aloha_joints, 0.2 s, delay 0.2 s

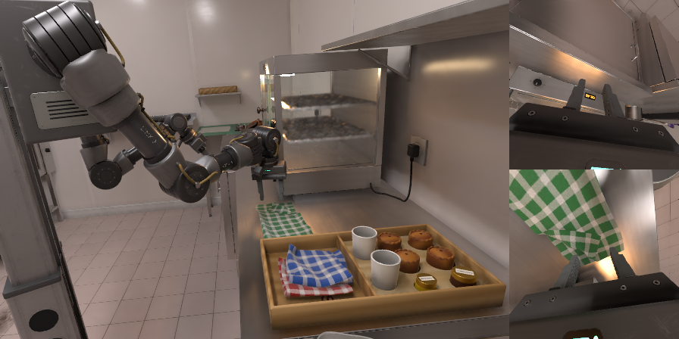R joints 26 -8 -13 78 5 -99 -38, 576 -107 48, 9 7 -99, -76 65 -3, 56. L joints 1 -6 1 121 3 -86 -13, 506 232 122, 59 -7 -81, 12 99 0, 33. Torso joints 944. Base. Camera 49 -933 456, 47 83 -30, 86 -51 -7
[0.013, -0.100, 0.018, 2.120, 0.057, -1.506, -0.225, 0.30, 0.450, -0.148, -0.235, 1.358, 0.079, -1.723, -0.672, 0.51, 0.944, 0.000, 0.000, 0.000]

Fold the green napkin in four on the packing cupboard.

[0.013, -0.100, 0.018, 2.119, 0.057, -1.506, -0.224, 0.30, 0.441, -0.118, -0.303, 1.406, 0.180, -1.766, -0.491, 0.46, 0.944, 0.000, 0.000, 0.000]
